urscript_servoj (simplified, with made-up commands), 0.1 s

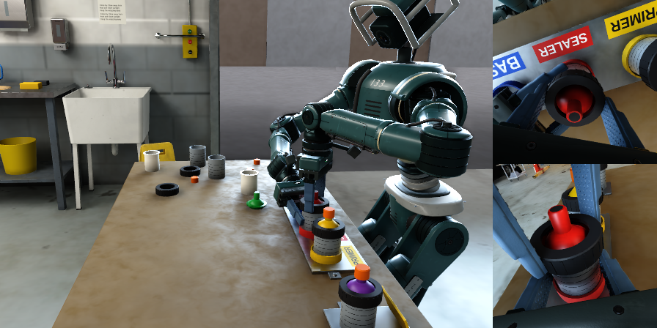R joints 62 1 -91 82 -63 27 -60, 330 265 46, -25 91 -34, 96 27 0, 56. L joints 80 72 -79 132 -92 94 -151, 329 269 90, -1 1 -100, 52 86 1, 68. Torso joints 385. Base. Camera 577 1263 490, -8 -95 -29, -100 8 1
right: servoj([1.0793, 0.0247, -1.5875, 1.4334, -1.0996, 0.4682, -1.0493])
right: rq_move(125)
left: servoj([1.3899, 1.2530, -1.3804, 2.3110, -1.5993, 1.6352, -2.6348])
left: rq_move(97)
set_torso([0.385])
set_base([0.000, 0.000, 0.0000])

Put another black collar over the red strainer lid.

right: servoj([1.0730, 0.0239, -1.5819, 1.4301, -1.0963, 0.4708, -1.0589])
right: rq_move(148)
left: servoj([1.3869, 1.2574, -1.3798, 2.3161, -1.6021, 1.6270, -2.6470])
left: rq_move(120)
